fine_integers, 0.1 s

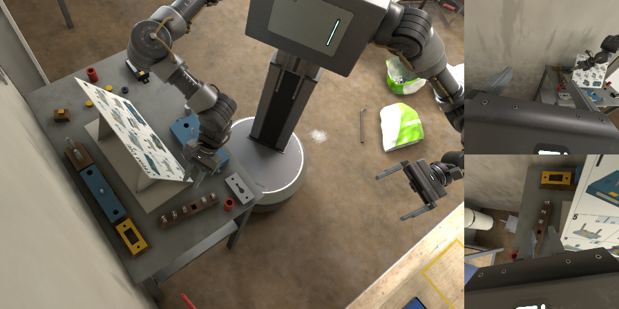R 594 -123 173, 55 -8 -83, -14 -99 0, 27. L 455 400 351, 74 -64 -18, -65 -76 5, 110. Base. Camera 966 78 1231, -43 -11 -90, -42 90 9
59385,-12313,17313,29613,-2089,8930,2707,45511,40039,35137,19938,-6803,16208,11000,0,0,0

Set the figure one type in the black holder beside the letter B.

63624,-12899,16765,28676,-4566,9208,2707,45510,39975,35136,19936,-6807,16205,11000,0,-1,1
